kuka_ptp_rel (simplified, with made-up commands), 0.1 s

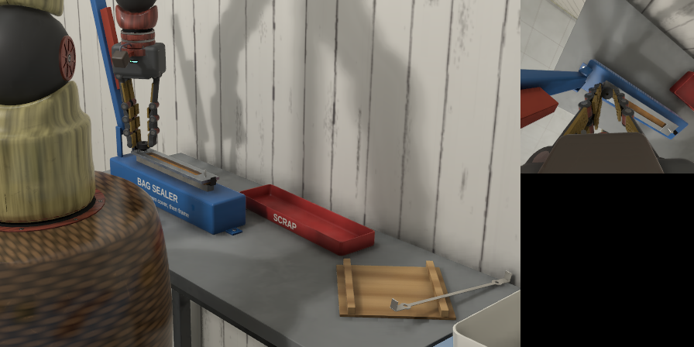R joints -50 21 29 93 0 37 7, 392 433 113, 0 0 -100, 68 -73 0, 24. Torso joints 247. Camera -273 -989 576, 52 79 -33, 84 -55 0

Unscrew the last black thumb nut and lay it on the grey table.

PTP_REL {A1 0.01, A2 -0.04, A3 0.05, A4 0.00, A5 0.01, A6 -0.04, A7 -11.20}
GRIP(19.3)
